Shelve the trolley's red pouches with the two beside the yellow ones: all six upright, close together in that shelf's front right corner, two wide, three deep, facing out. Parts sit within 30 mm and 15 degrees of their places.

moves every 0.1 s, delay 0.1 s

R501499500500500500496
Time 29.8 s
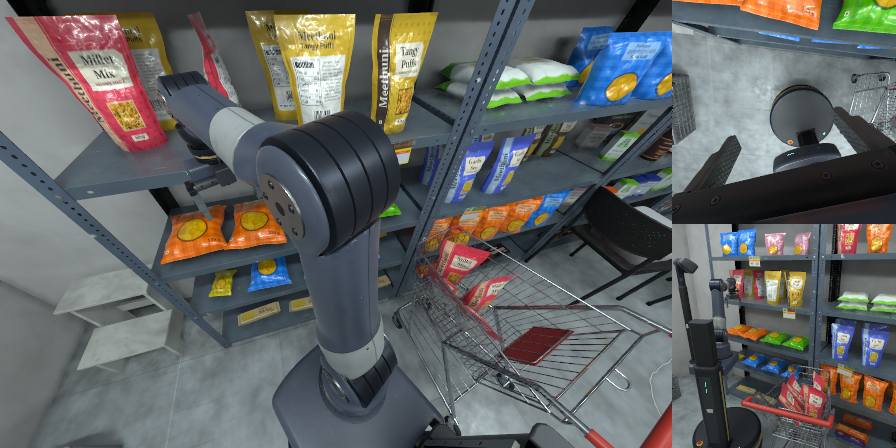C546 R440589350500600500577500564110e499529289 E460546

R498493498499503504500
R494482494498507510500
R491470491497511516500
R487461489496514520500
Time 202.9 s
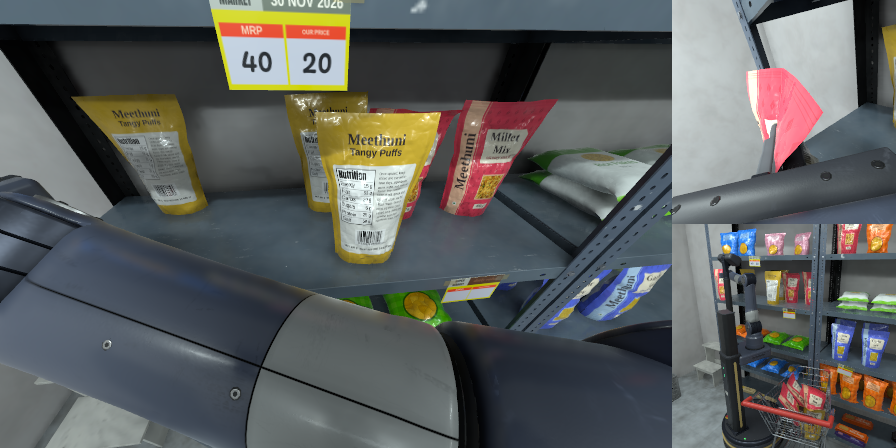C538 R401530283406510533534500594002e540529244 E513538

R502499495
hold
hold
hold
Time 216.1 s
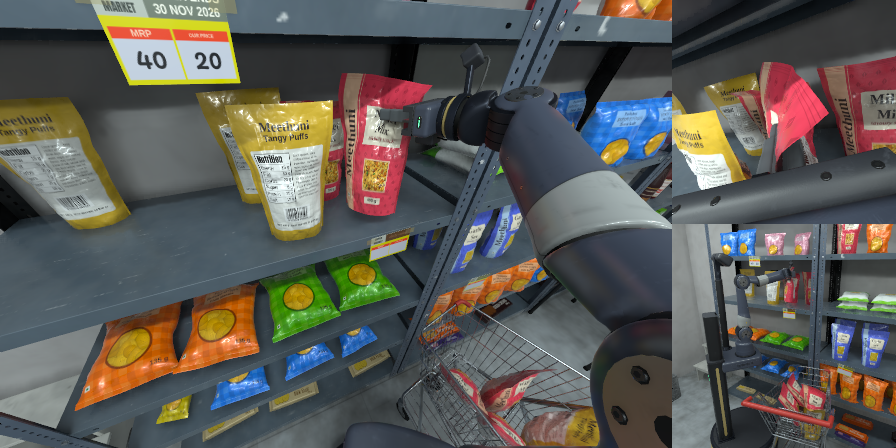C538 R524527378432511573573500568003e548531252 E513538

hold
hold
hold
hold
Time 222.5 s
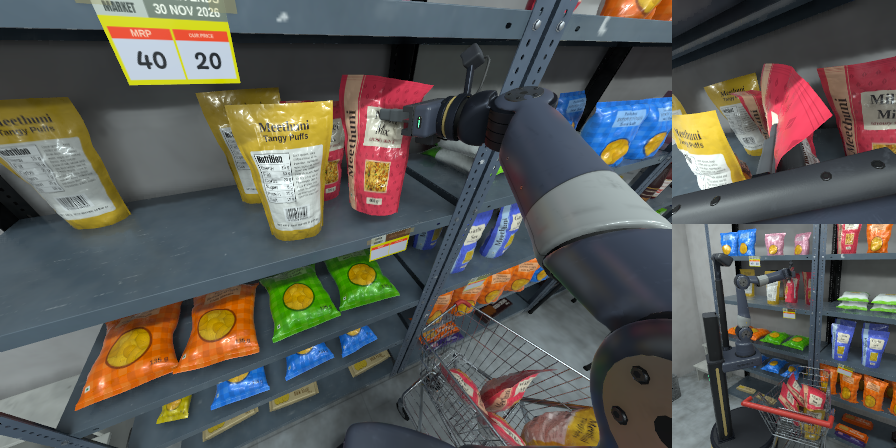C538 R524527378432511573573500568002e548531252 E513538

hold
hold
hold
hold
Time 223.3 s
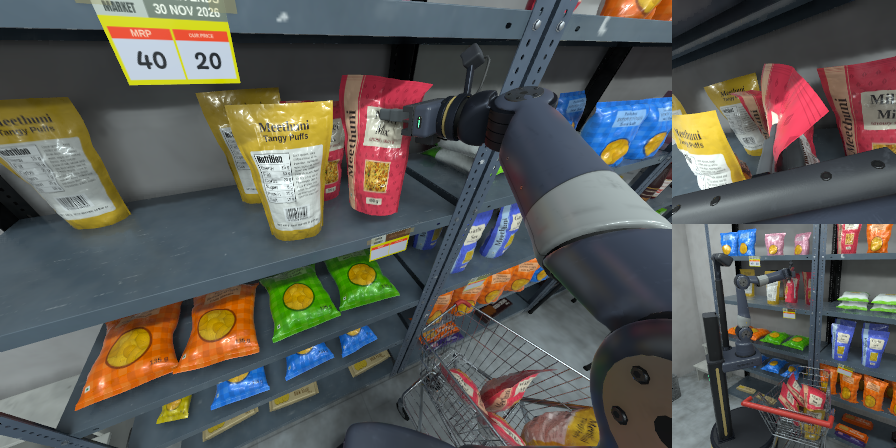C538 R524527378432511573573500568002e548531252 E513538

hold
hold
hold
hold
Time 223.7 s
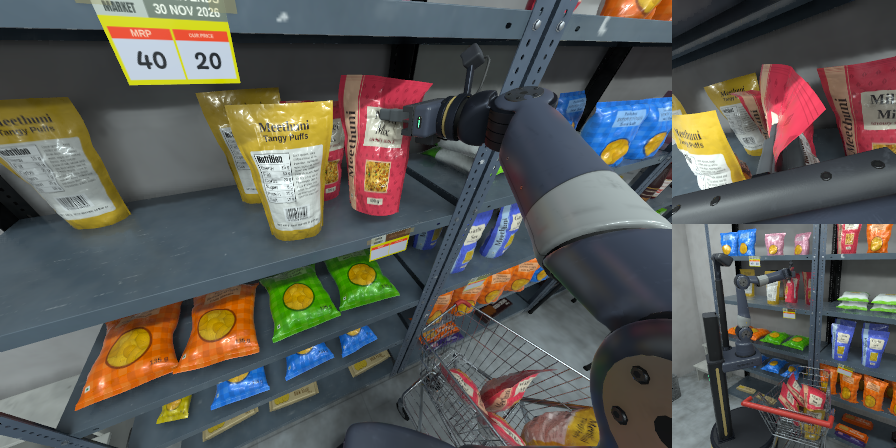C538 R524527378432511573573500568002e548531252 E513538

hold
hold
hold
hold
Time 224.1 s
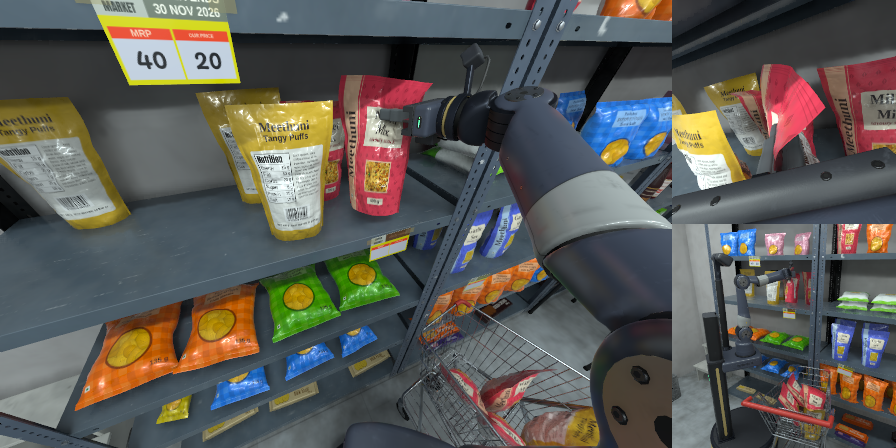C538 R524527378432511573573500568002e548531252 E513538

hold
hold
hold
hold
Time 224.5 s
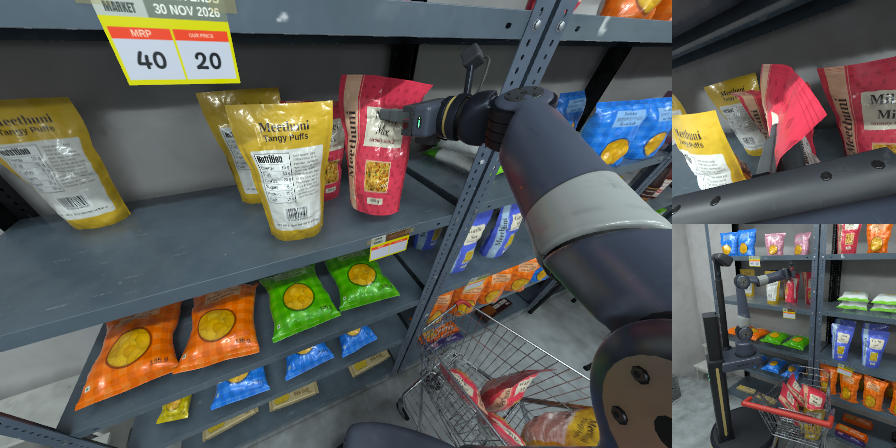C538 R524527378432511573573500568002e548531252 E513538

hold
hold
hold
hold
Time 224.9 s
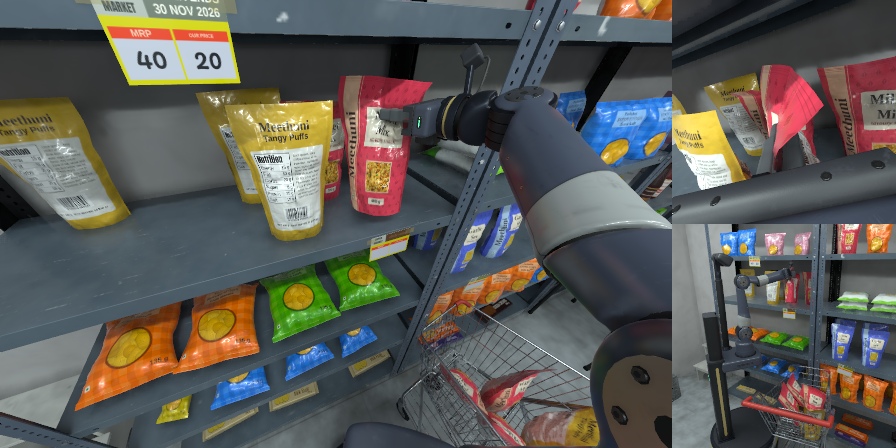C538 R524527378432511573573500568002e548531252 E513538

hold
hold
hold
hold
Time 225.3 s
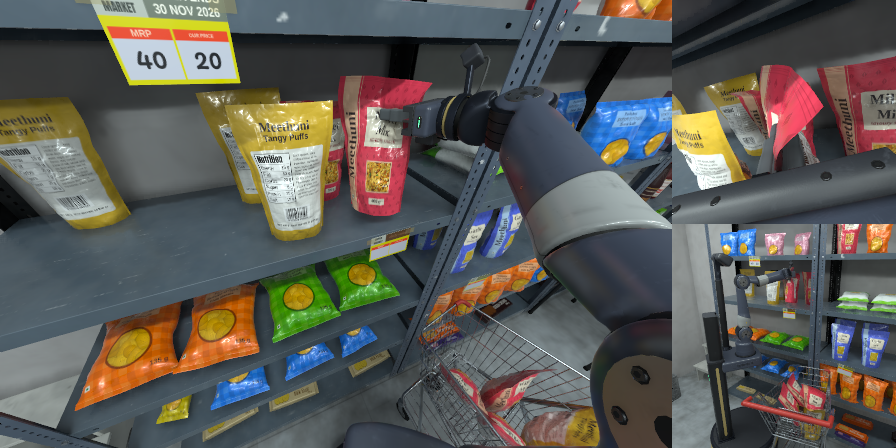C538 R524527378432511573573500568002e548531252 E513538

hold
hold
hold
hold
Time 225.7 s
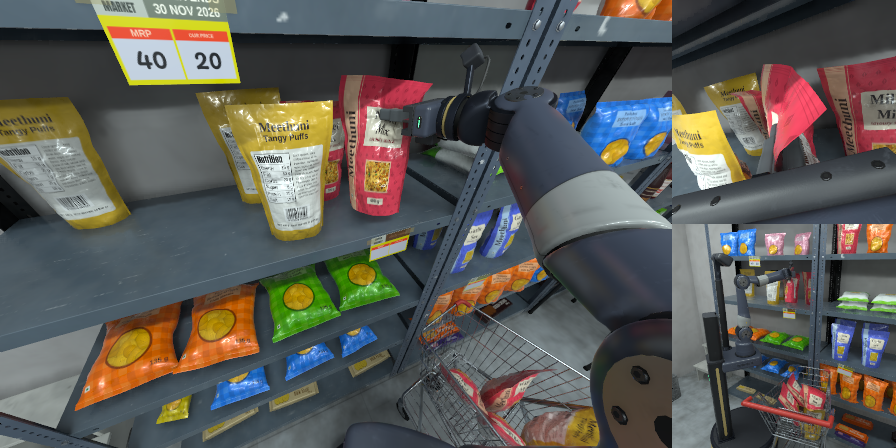C538 R524527378432511573573500568002e548531252 E513538

hold
hold
hold
hold
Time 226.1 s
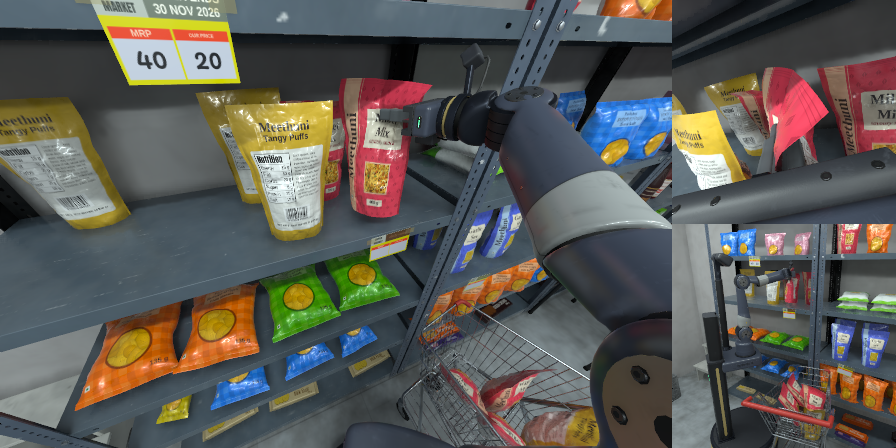C538 R524527378432511573573500568002e548531252 E513538

hold
hold
hold
hold
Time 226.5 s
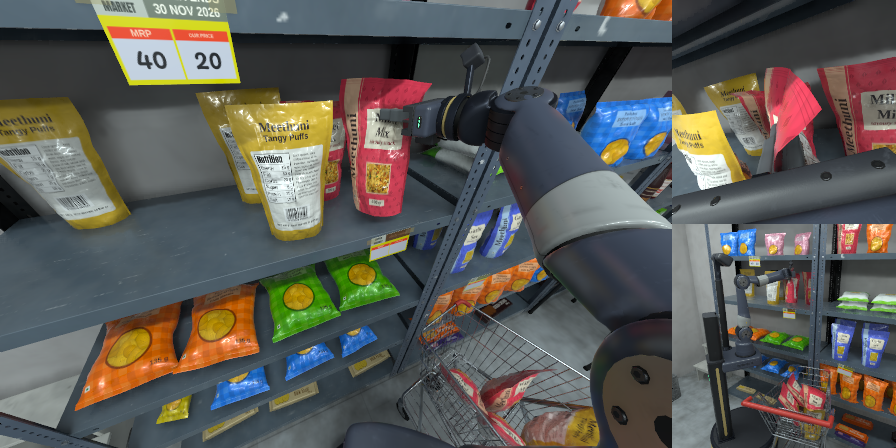C538 R524527378432511573573500568002e548531252 E513538

hold
hold
hold
R500499500500499501500
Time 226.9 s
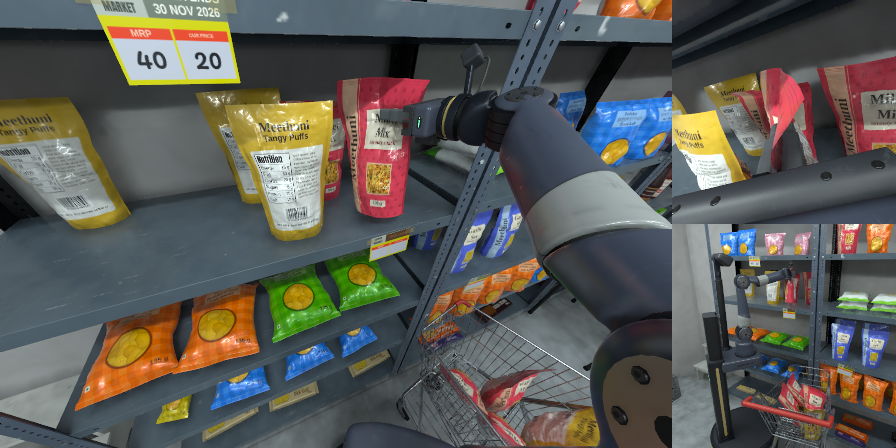C538 R524527378432511573573500568002e548531252 E513538

R499498502500497501500
R497498505501496500500
R496499507501495500500
R494499509500493500500
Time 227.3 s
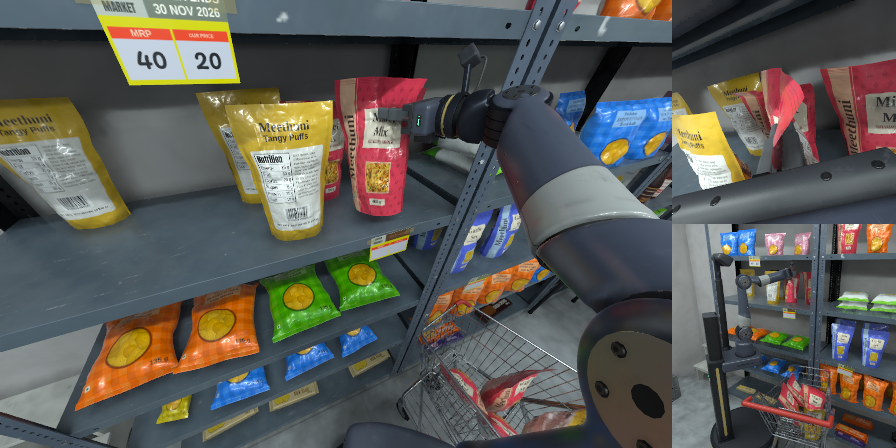C538 R523527380428511569569500572002e549531257 E513538

R493499511500491500500
R491499513501489501500
R490498513501488501500
R488498511500487501500
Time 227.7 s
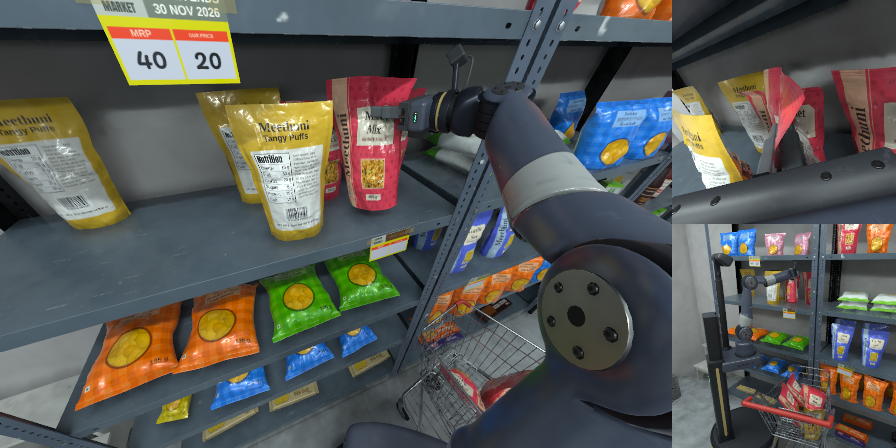C538 R519527385420511559559500581002e551532266 E513538

R487498508500486501500
R486499505501485501500
R487500503501485501500
R488499502501485500500
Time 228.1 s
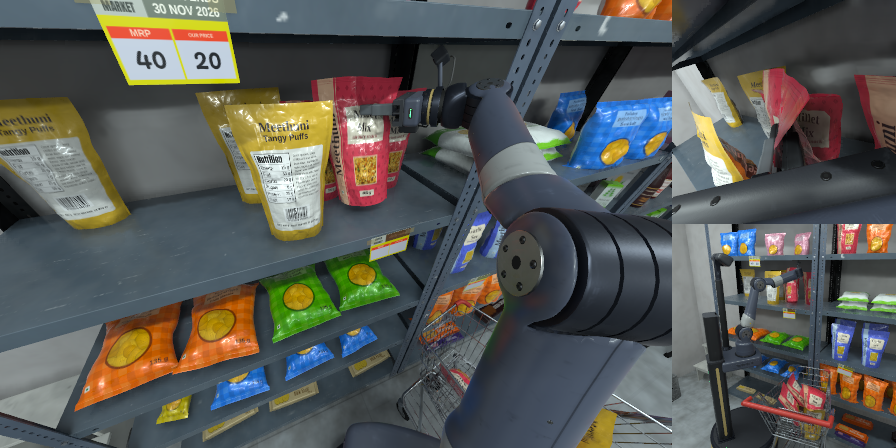C538 R513527389409510541541500591002e553537281 E513538

R489499501500486500500
R488499500500487501500
R486499499500488501500
R485500498500489501500
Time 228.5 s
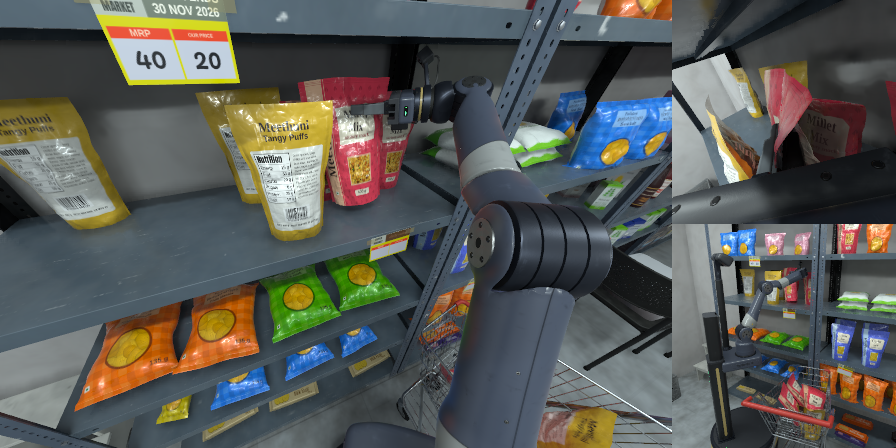C538 R507527389402511519519500598002e554545297 E513538

R484501497501489501500
R485500497501490501500
R487500497500492501500
R490500496500493501500
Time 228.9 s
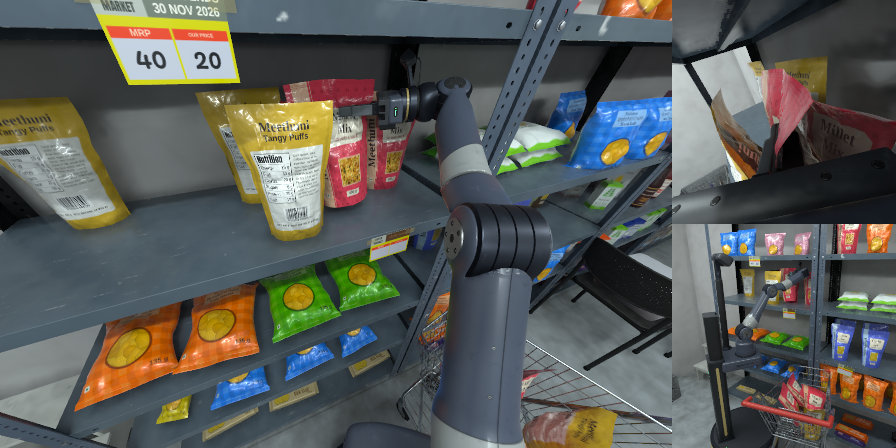C538 R500528389401510504504500600002e552552307 E513538

R492501496500495500500
R495503497500497500500
R497503497500498501500
R499502497
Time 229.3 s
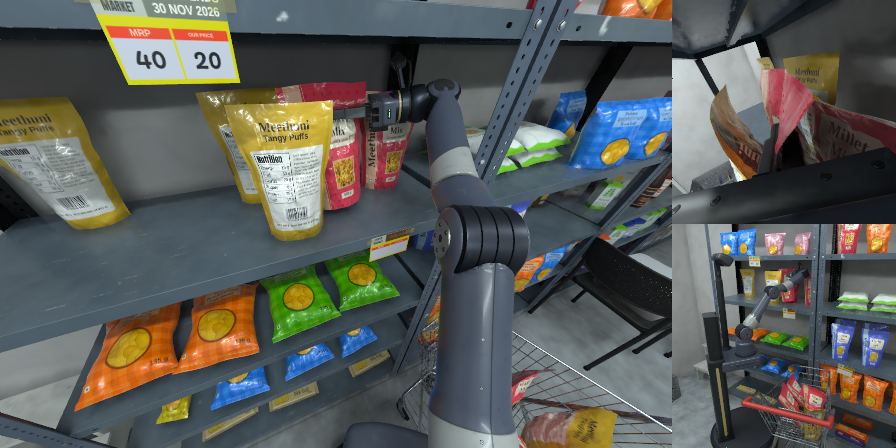C538 R494532389401510501501500600002e547555309 E513538

R500501498500499500500
R500499498
hold
hold
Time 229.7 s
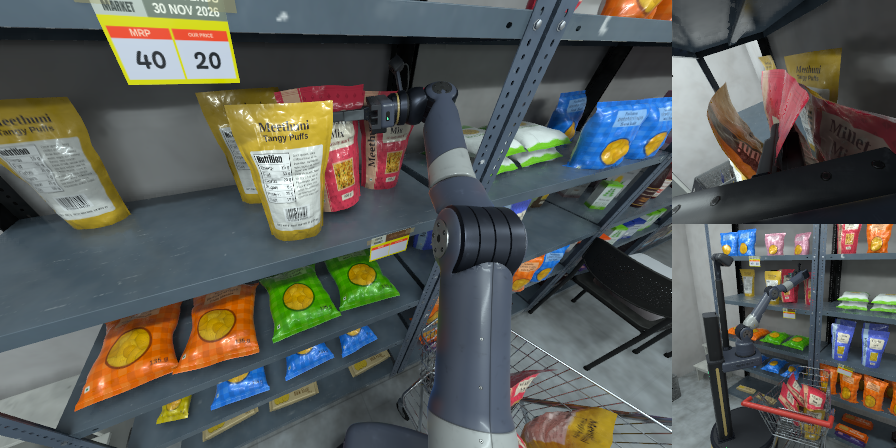C538 R497531388401511498498500600002e551554310 E513538

hold
hold
hold
R501498497
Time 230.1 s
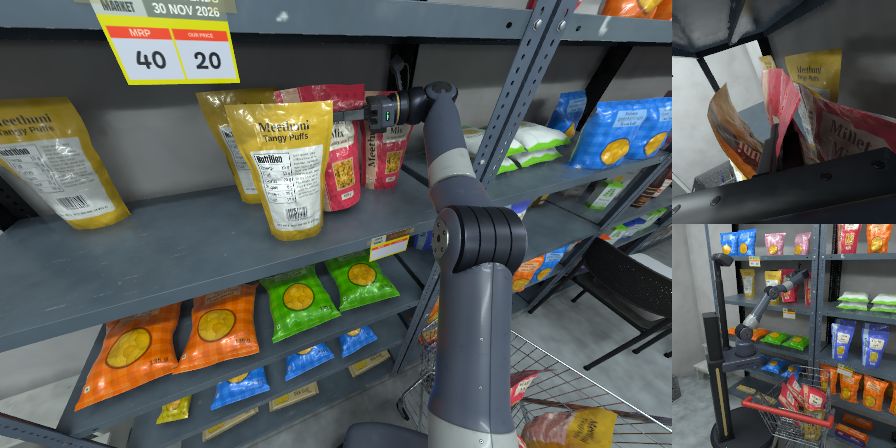C538 R497531388401511498498500600002e551554310 E513538

hold
hold
R501498498
hold
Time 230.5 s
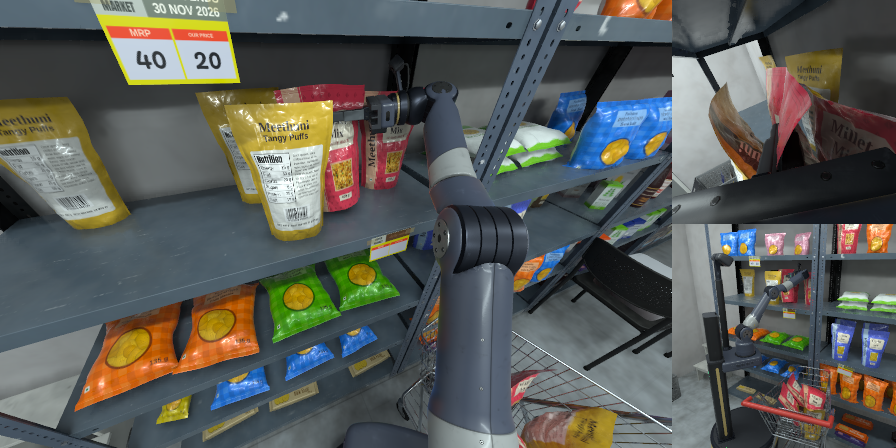C538 R497531388401511498498500600002e551554309 E513538

hold
hold
R501499498
R501501498
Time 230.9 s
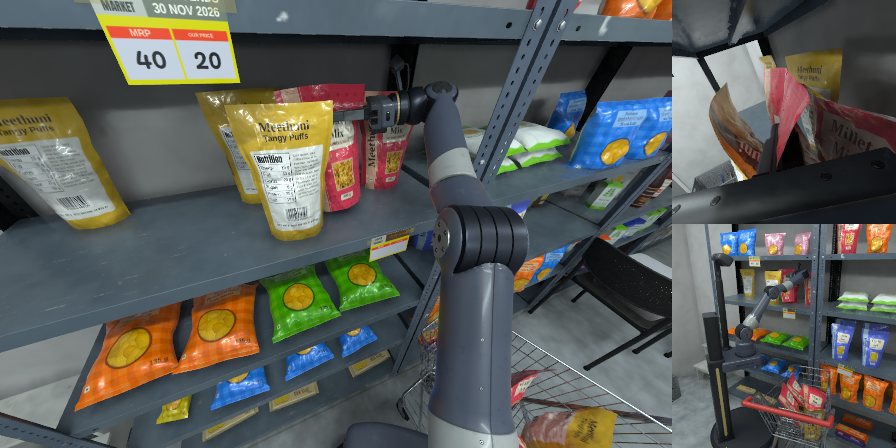C538 R497531388401511498498500600002e551554309 E513538

R501503498
R501504498500500501500
R501504498
R501504498
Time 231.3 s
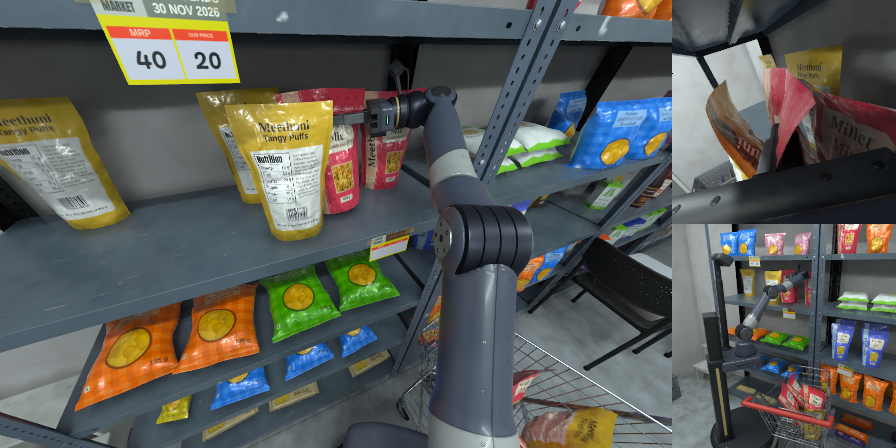C538 R497533387401510498498500600002e551553308 E513538

R501504498
R501504498
R501504498
R501504498
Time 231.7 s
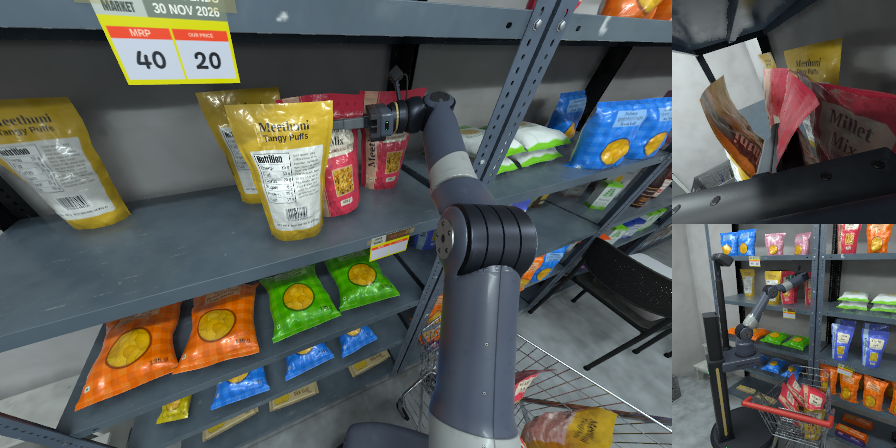C538 R497535387401510498498500600002e551552307 E513538

R500504498
R501497498
hold
hold
